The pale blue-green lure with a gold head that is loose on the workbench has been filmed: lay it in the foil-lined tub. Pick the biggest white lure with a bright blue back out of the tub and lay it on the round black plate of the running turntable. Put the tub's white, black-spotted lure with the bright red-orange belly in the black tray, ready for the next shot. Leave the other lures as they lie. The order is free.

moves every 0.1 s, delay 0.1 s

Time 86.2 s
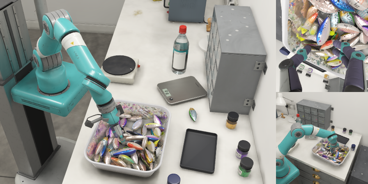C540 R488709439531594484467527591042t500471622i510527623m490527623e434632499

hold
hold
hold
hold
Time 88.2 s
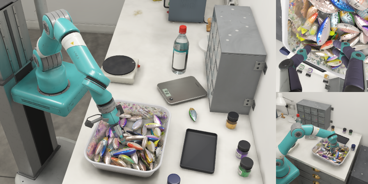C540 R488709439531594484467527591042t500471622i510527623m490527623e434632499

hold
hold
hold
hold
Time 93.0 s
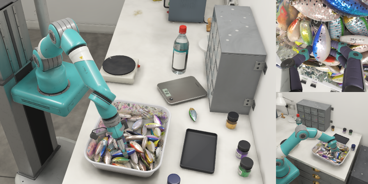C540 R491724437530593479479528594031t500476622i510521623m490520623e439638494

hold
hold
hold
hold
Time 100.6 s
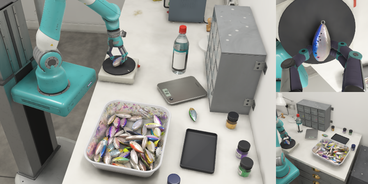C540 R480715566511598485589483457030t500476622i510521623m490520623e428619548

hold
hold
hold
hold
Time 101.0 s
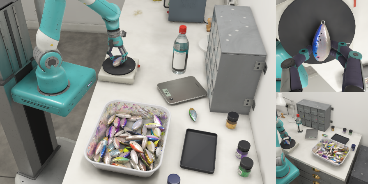C540 R480715566511598485589483457030t500476622i510521623m490520623e428619548

hold
hold
hold
hold
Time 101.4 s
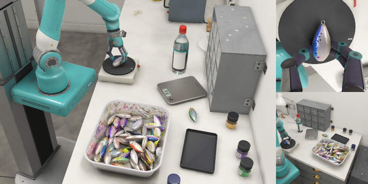C540 R480715566511598485589483457030t500476622i510521623m490520623e428619548

hold
hold
hold
hold
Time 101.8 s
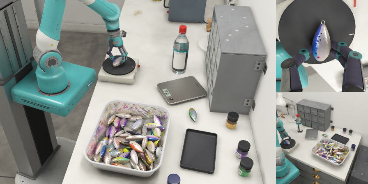C540 R480715566511598485589483457030t500476622i510521623m490520623e428619548

hold
hold
hold
hold
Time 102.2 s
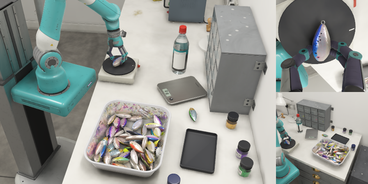C540 R480715566511598485589483457030t500476622i510521623m490520623e428619548

hold
hold
hold
hold
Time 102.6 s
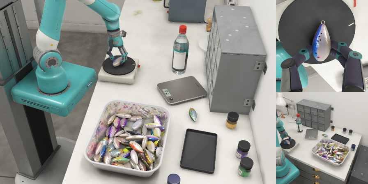C540 R480715566511598485589483457030t500476622i510521623m490520623e428619548

hold
hold
hold
hold
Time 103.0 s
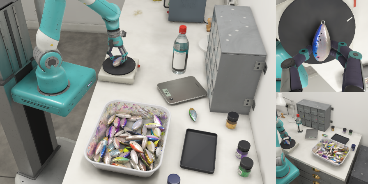C540 R480715566511598485589483457030t500476622i510521623m490520623e428619548

hold
hold
hold
hold
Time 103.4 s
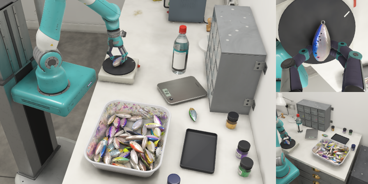C540 R480715566511598485589483457030t500476622i510521623m490520623e428619548

hold
hold
hold
hold
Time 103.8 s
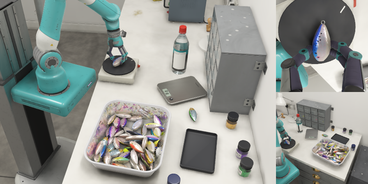C540 R480715566511598485589483457030t500476622i510521623m490520623e428619548

hold
hold
hold
R500503500
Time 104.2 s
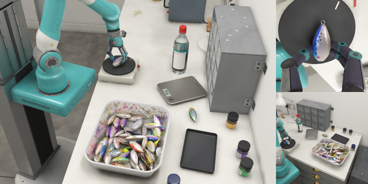C540 R480715566511598485589483457030t500476622i510521623m490520623e428619548

R500505500t500508498i500494498m500493498
R500504500t500503500i500498500m500498500
Rt500499500i500501500m500501500
Rt500498500i500502500m500502500
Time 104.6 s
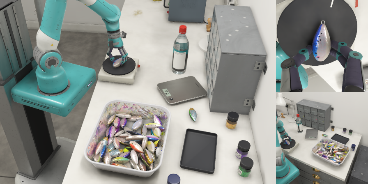C540 R480716566511598485589483457032t500475622i510522623m490521624e429619549

R500501500t500496500i500503500m500503500
Rt500495500i500504500m500504500
Rt500490500i500509500m500510500
Rt500488500
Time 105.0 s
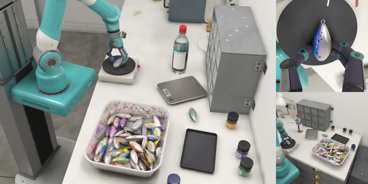C540 R480716566511598485589483457039t500473622i510526623m490525623e429619549

Rt500488500
R500501500499500500500t500489500
Rt500490500
hold
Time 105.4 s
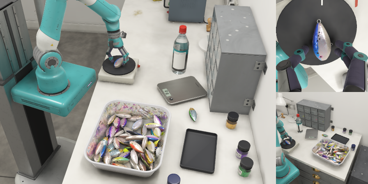C540 R480716566511598485589483457052t500465621i510532623m490532623e429620549

R499501500500500500500t500492501
hold
hold
R500500501
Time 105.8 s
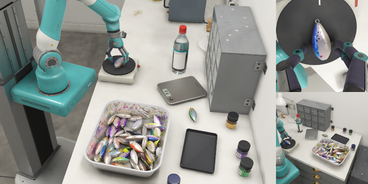C540 R480716566511598485589484457054t500464622i510532623m490532623e429619549

R500493501t500495501
R501484499500501499500
R507472493502505495500t500505500
R515467486503510491500t500504500i500496500m500496500
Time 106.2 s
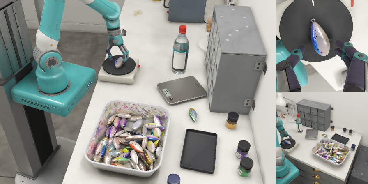C540 R481710565513598486587482455058t500459623i510532623m490532623e425618546

R525475477502519491500t500512500i500495500
R533488471500525493500t500503500i500496500
R536498470498529495500
R535502471497530494500t500502500
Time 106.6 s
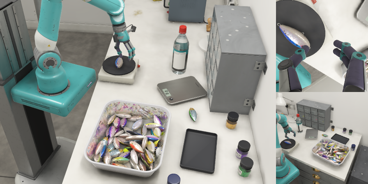C540 R493703555518597482566474429048t500466623i510528623m490529623e428619544

R533503472497530493500t500508498i500495499m500495499
R533504472496529493500t500503500i500499500m500499500
R534504472496529492500t500503500i500497500m500497500
R534505472496529491500i500502500m500501500
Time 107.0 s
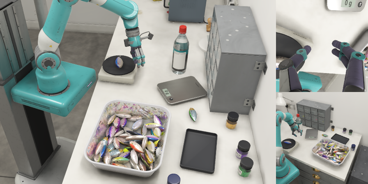C540 R507704543517594470529466410041t500470622i510526623m490526623e439623545

R534505471497528490500i500501500m500501500
R534504471497528489500
R534504471496528488500
R534505471496527486500
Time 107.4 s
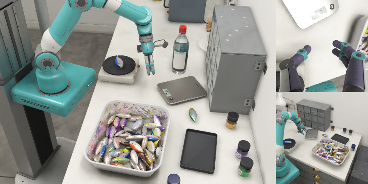C540 R520706530515590459486461409041t500471622i510527623m490527623e451630544

R534505472496526485500
R533504472496526485500
R533504473497525484500
R533505473497525482500
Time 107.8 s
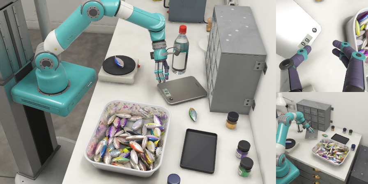C540 R534707519516585449447464423041t500471622i510527623m490527623e462639541

R533505472497524481500
R533505472497523481500
R535506471497521480500
R535508470498518481500
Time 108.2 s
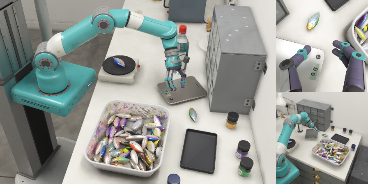C540 R547709507520578440417480447041t500471622i510527623m490527623e472652538

R531512472499512485500
R525514477499506489500
R516514485499502494500
R508513493
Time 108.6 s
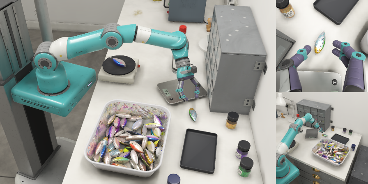C540 R557714497524574437409493458041t500471622i510527623m490527623e478667534

R503508498
hold
R500500500500500500500
hold
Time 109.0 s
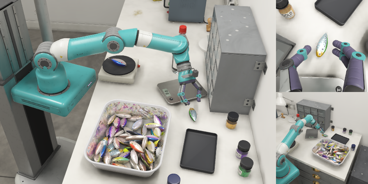C540 R558716496524573437410494458041t500471622i510527623m490527623e479669534

hold
hold
hold
hold
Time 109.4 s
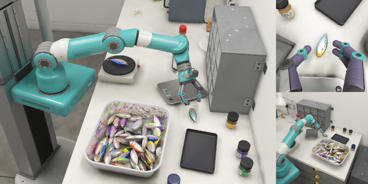C540 R558716496524573437410494458041t500471622i510527623m490527623e479669534

hold
hold
hold
hold
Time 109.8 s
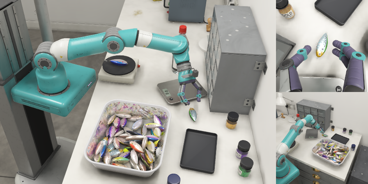C540 R558716496524573437410494458041t500471622i510527623m490527623e479669534

hold
hold
hold
hold
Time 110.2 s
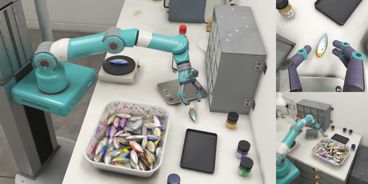C540 R558716496524573437410494458041t500471622i510527623m490527623e479669534

hold
hold
hold
hold
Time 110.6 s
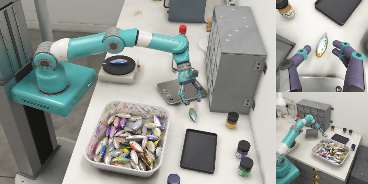C540 R558716496524573437410494458041t500471622i510527623m490527623e479669534

hold
hold
hold
hold
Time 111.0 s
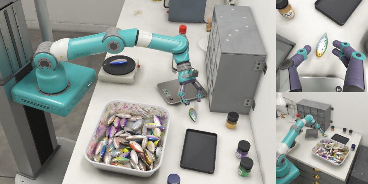C540 R558716496524573437410494458041t500471622i510527623m490527623e479669534

hold
hold
hold
hold
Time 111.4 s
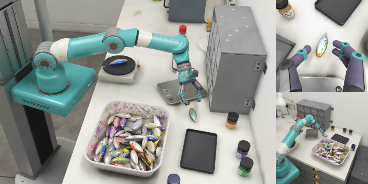C540 R558716496524573437410494458041t500471622i510527623m490527623e479669534

hold
hold
hold
hold
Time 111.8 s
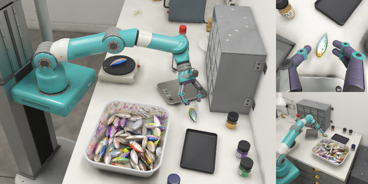C540 R558716496524573437410494458041t500471622i510527623m490527623e479669534

hold
hold
hold
hold
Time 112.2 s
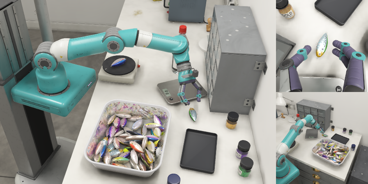C540 R558716496524573437410494458041t500471622i510527623m490527623e479669534

hold
hold
hold
hold
